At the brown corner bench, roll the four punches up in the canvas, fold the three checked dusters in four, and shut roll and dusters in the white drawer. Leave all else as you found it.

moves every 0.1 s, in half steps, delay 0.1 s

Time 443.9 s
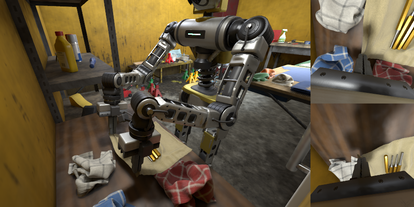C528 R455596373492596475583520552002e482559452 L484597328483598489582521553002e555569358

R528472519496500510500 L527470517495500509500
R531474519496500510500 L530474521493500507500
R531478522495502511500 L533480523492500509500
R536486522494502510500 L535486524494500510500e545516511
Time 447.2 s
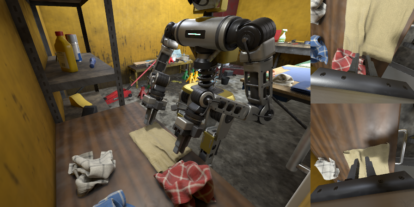C528 R490602396470591472577540549019e498576479 L520602351466591478576541550019e605579379

R530504532518498474500 L529504541517500473500
R530510532517498475500 L530510539517500473500
R525514527513500480500 L526514530515500479500
R521514520509500485500 L518514520511500486500
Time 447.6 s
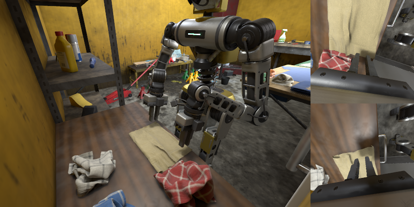C528 R497602403488598484582519553019e499576478 L527603360484598489582519553019e599580380

R512510512505500491500 L510510511505500491500
hold
hold
L500500500
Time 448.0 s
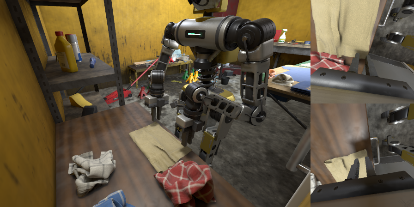C528 R499605406495599488584510554019e501577479 L530605363491599494584511554019e598580381

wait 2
R501512498505500496500 L503510499512500500500
R501522498509500494500 L506522499522500502500
R500526500510500492500 L506526499527502502500
R500524500510500492500 L504524500524502503500
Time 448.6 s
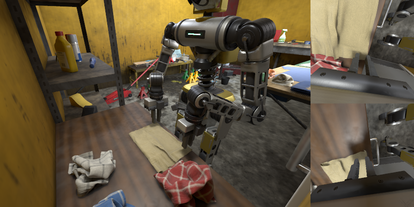C528 R500608406499600492584505554019e501577478 L530608362490599505584505555019e599580381

R500514500 L503514499515500502500
R500504500501500498500
hold
hold
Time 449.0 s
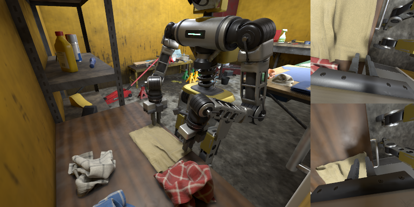C528 R500610406502600496584501554019e501577477 L531610362489598514584501555019e599580382

R500502500 L500500500
L500504500
R500504500 L500506500
L499506502
R500502500 L499506502
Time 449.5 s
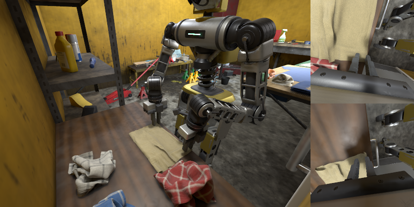C528 R500611406502600496584501554019e501577477 L531611362489598514584501555019e599580382

R500502500 L499506502
L499508502
R500504500
R500504500500500500497 L500506500501500498497
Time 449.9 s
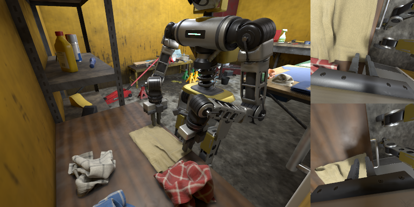C528 R500611406502600495584501554019e501577477 L531611362489598514584502555019e599580382

R498502499 L498506499
R497504498500500500497 L496506500500500500494
R495504497
R495502497500500500497 L497506498502500501497
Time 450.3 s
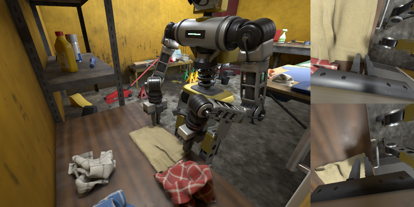C528 R499611405502600495584501554013e501577477 L530611362490599514584501555013e598580382

L497506498
R497504498500500500497 L497506498500500500497
R497504498 L497506498
R495504497500500500497 L495506497500500500497
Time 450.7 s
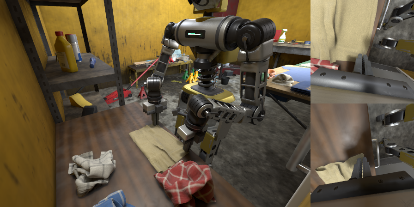C528 R499611405502600495584501554005e501577477 L530611362490598514584501555004e598581382

hold
R497506498 L497504498
R497504498 L495504497
R497504498
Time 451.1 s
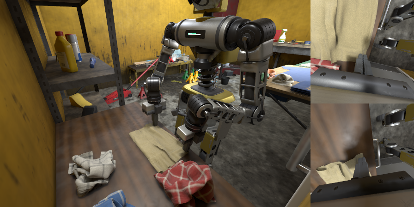C528 R498611405502600495584501554000e500577476 L529611362490598514584501555002e597581381

L498506499
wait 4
R500504500
R503504502
R509504505
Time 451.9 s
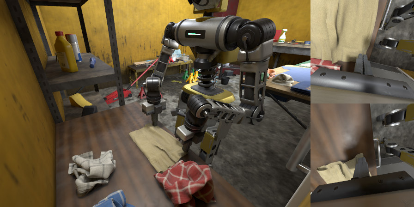C528 R498611404502600495584501554000e500577476 L529611361489598514584501555002e597581381

R512504507
R511504509
R511504509
R510506506
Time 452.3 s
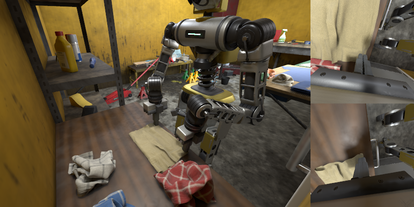C528 R500611406501600495584501554000e501577478 L529611361489598514584501555002e597581381

R507506504
hold
hold
R505494503502500497507
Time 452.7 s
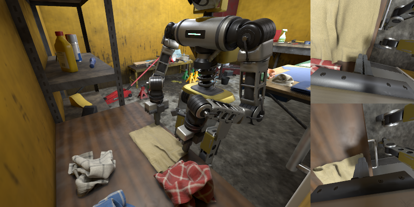C528 R501611406501600495584502554000e502577478 L529611361489598514584501555002e597581381

R503484502503498495524
R494486494
R486498489501500498500
R489502491
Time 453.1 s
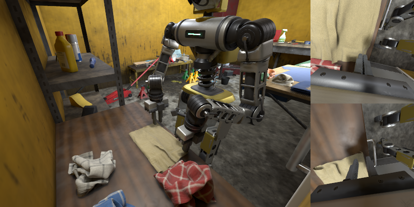C528 R501609406504600496583499555024e501577476 L529611361489598514584501555002e597581381

hold
hold
hold
R495506497
R491510495
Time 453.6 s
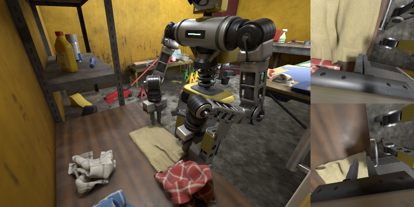C528 R500609405504600497584499555024e500577476 L529611361489598514584501555002e597581381

hold
hold
hold
R498502499
R498504499
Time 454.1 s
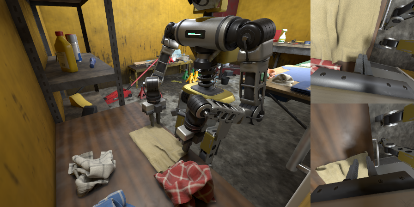C528 R499610405504600497584499555024e500577475 L529611361489598514584501555002e597581381

R500504500
R501504498
R501504498
hold
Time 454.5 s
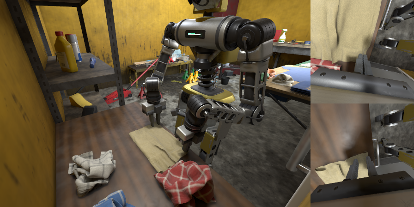C528 R499611405504600497584499555024e500577475 L529611361489598514584501555002e597581381

R500504500
R500506500
R500506500500502500497
R498506499
R497506498498500499497
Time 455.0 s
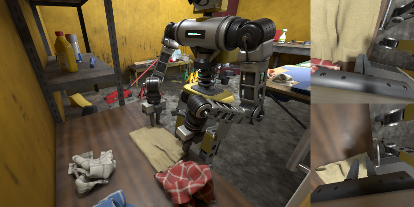C528 R499611404503600496584499554021e500577476 L529611361489598514584501555002e597581381

R497506498
R497506498501500498496
hold
R496506500500500500497
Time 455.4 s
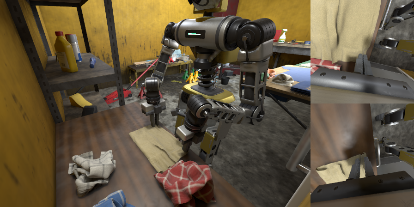C528 R498611404504600496584499554014e500576475 L529611361489598514584501555002e597581381

R494506499
R494508499500500500497
hold
R497508498502500501497
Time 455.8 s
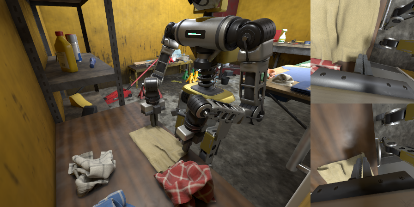C528 R497611404504600495584499554006e500576475 L529611361489598514584501555002e597581381

R495506497
R494506499
R494506499
hold
